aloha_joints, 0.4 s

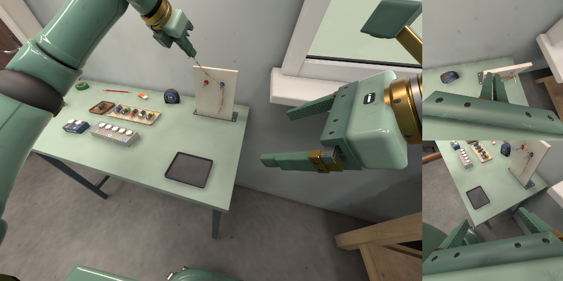R joints 98 44 -46 142 122 -103 -117, 395 -79 1066, 38 56 -73, 89 -44 13, 110. L joints 104 34 -56 85 -138 100 -15, 682 164 1102, 59 -33 -74, -50 -87 -1, 5. Torso joints 205. Camera 205 14 1237, 67 12 -74, 18 -98 0
[1.820, 0.598, -0.976, 1.487, -2.413, 1.751, -0.257, 0.05, 1.706, 0.775, -0.798, 2.482, 2.134, -1.805, -2.046, 1.00, 0.205]

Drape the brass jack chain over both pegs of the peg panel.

[1.596, 0.694, -0.917, 1.595, -2.437, 1.625, -0.245, 0.00, 1.702, 0.775, -0.799, 2.483, 2.131, -1.804, -2.047, 1.00, 0.206]
